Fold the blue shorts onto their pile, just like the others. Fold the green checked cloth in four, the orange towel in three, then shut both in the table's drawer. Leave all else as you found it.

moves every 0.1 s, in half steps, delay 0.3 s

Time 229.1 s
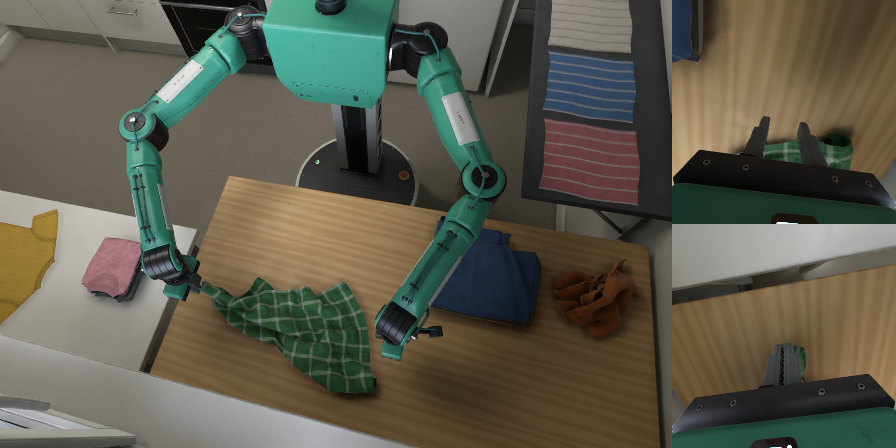C564 R374784338500600500523500597003e351717429 L511787301500600500477500403038e563720378

L492450513500472500500
L484458516500468500500
L478472521500466500500
R501498502 L470480524500466500500
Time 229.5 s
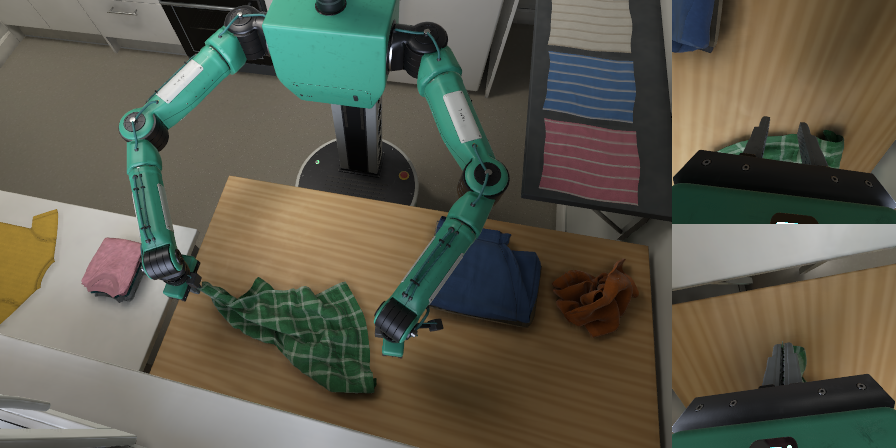C564 R374784338500600500523500597003e351717429 L511780301500600500488500401038e564717378

L464482528500466500500
L455484533500466500500
L450484536500466500500
L442486539500466500500e477494495
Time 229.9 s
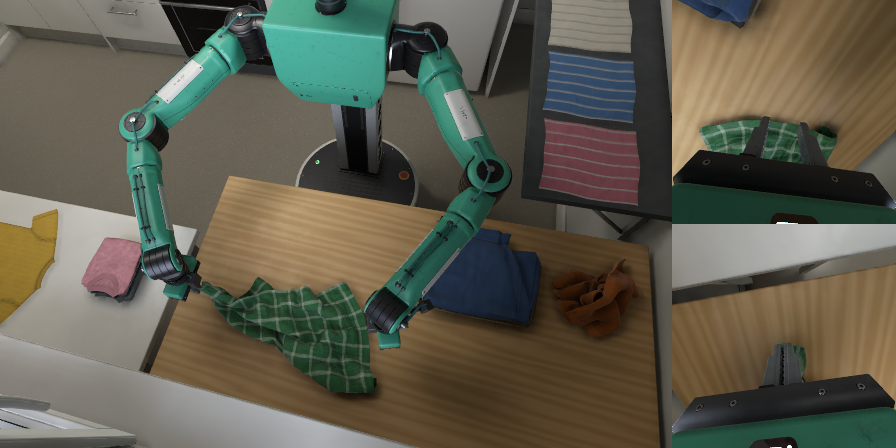C564 R374784338500600500523500597003e351717429 L505775305500600500513500401038e564715378

L439488542501464502500
L434490542501464502500
L433490543500466500500
L430492543500466500500
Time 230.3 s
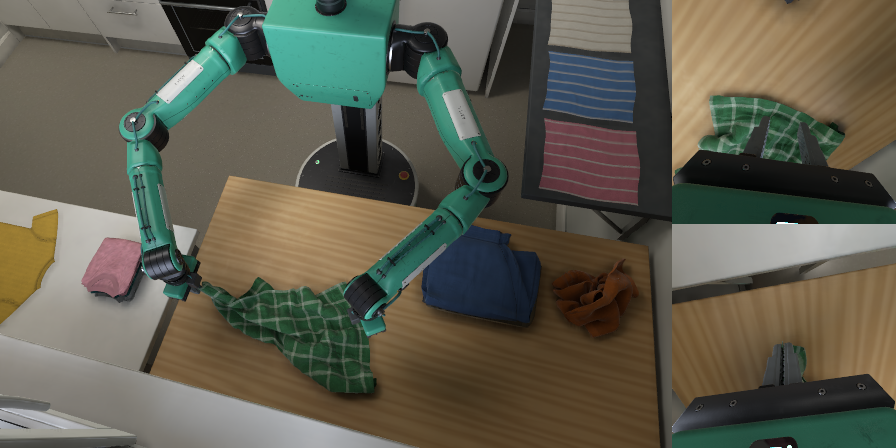C564 R374784338500600500523500597003e351717429 L494772312500600500537500407038e562714377

L429492541500466500500e457498494
L429496539500464500500e451496493
L431496537498464501500
L432496536498466501500
